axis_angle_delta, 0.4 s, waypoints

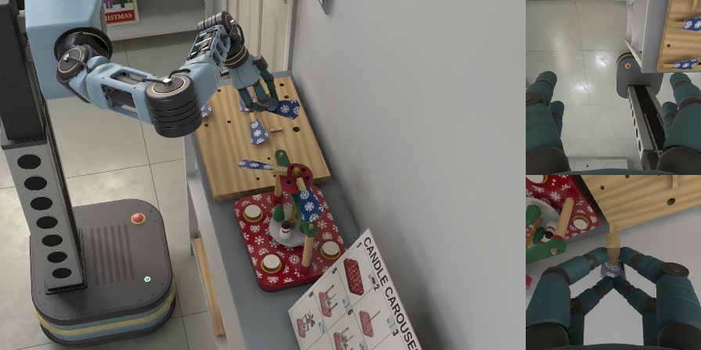R 463 -222 253, 48 -20 -85, 36 93 -1, 7, tips 19 -11 130, 19 12 130, -19 5 131, -19 -6 131. L 402 255 320, 0 0 -100, 0 -100 0, 112, tips 19 66 131, 19 -66 131, -19 -66 131, -19 66 131. Base. Camera 125 -1450 1475, 17 63 -76, 97 -22 4

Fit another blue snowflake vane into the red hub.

right position: 2.4 -8.2 2.8; rotation: -0.04 -0.02 1.00 29.2; gripper: 0.0; thumb: 0.0 0.9 -0.4; index: 0.0 -1.4 -0.6; middle: 0.0 -1.6 -0.8; ring: 0.0 1.6 -0.8
left position: 0.0 0.0 0.0; rotation: 0.61 -0.79 -0.05 0.1
base: 0.0 0.0 0.0
